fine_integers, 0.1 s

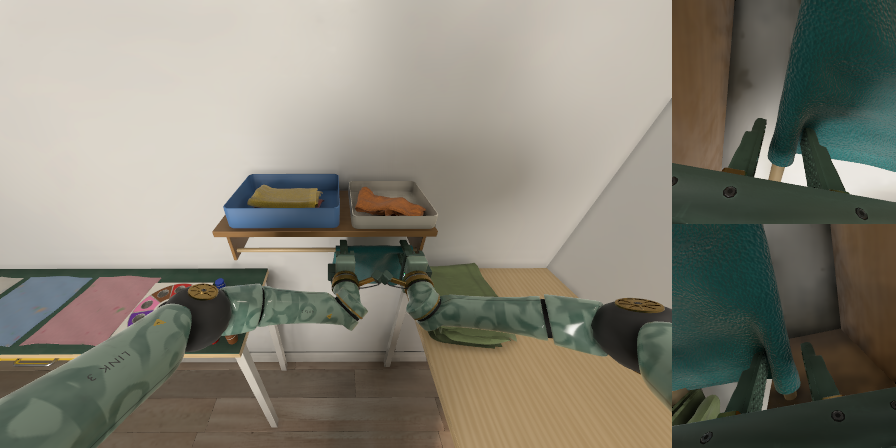R 640 -200 1043, 100 2 -4, 4 0 100, 36. L 641 -21 1042, 100 2 -4, -4 1 -100, 37. Base. Head 0 34. Camera 126 0 1487, 83 0 -56, 0 -100 0
64041,-20023,104282,12277,12498,12065,3581,64125,-2125,104166,-12329,12312,-11698,3732,0,0,0,9,5990

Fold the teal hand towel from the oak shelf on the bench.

64023,-20001,104240,12288,12515,12048,3580,64100,-2125,104074,-12336,12326,-11693,3732,15,12,2,4,5998
